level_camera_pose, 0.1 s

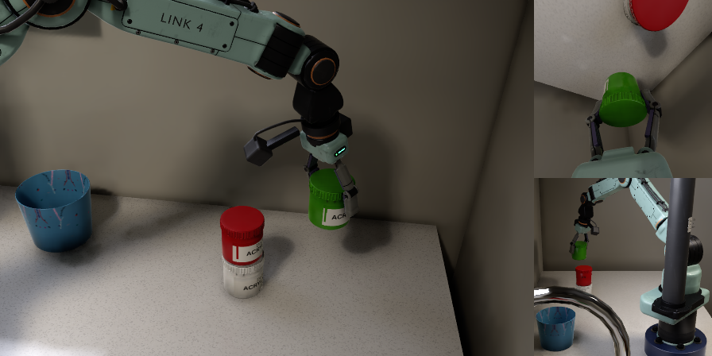R 96 417 609, 22 96 17, -62 0 79, 56. Camera 1487, 1 54 84, 100 -2 0
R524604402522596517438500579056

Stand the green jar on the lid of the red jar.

R510597401521596517438500579046
